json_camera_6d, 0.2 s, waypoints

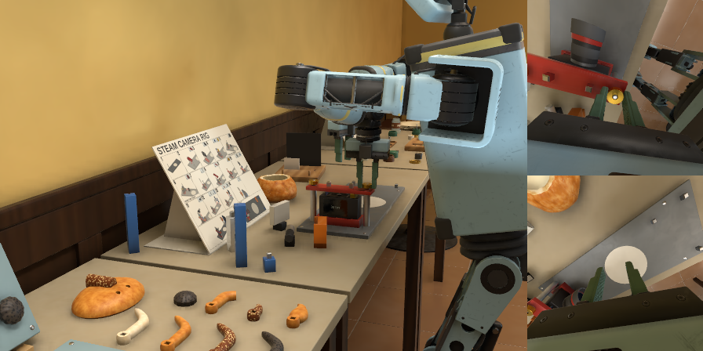R 252 -58 1927, 1 98 22, 69 -16 71, 37. L 281 22 1655, 2 98 22, 95 5 -32, 27. Base. Camera 1376, -2 -97 -22
{"right": {"position": [0.252, -0.058, 1.927], "rotation": [-0.725, -0.149, 0.672, 0.688, -0.164, 0.706], "gripper": 0.037}, "left": {"position": [0.281, 0.022, 1.655], "rotation": [0.322, -0.215, 0.922, 0.946, 0.054, -0.318], "gripper": 0.027}, "base": [0.000, 0.000, 0.000]}

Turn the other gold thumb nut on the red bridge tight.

{"right": {"position": [0.252, -0.057, 1.927], "rotation": [-0.725, -0.147, 0.673, 0.689, -0.168, 0.705], "gripper": 0.037}, "left": {"position": [0.282, 0.021, 1.655], "rotation": [0.944, -0.093, 0.315, 0.328, 0.203, -0.923], "gripper": 0.000}, "base": [0.000, 0.001, -0.001]}
